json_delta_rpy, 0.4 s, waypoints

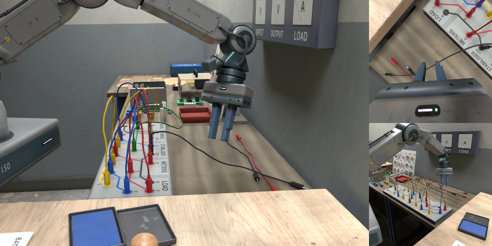R 659 27 99, -17 -31 -93, -87 49 -1, 23. Base. Camera 695 -800 354, -13 96 -26, 99 14 -1

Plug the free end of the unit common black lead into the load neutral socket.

{"arm": {"position": {"x": 49.6, "y": -21.3, "z": -10.9}, "rotation": {"roll": -10.3, "pitch": 5.6, "yaw": 33.6}}, "base": {"forward": -0.3, "left": 0.0, "turn_left": 0.0}}
